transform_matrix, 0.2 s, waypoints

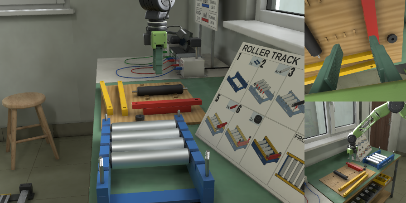R 975 183 143, -1 0 -100, -42 -91 1, 48. Base. Camera 351 -797 434, 49 81 -32, 85 -53 -2
matrix: 0.908 -0.419 -0.006 0.975 -0.419 -0.908 -0.003 0.183 -0.004 0.005 -1.000 0.143; gripper: 0.048
base: 0.000 0.000 0.000

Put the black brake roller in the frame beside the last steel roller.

matrix: 0.908 -0.419 0.000 1.007 -0.419 -0.908 0.000 0.229 0.000 0.001 -1.000 0.140
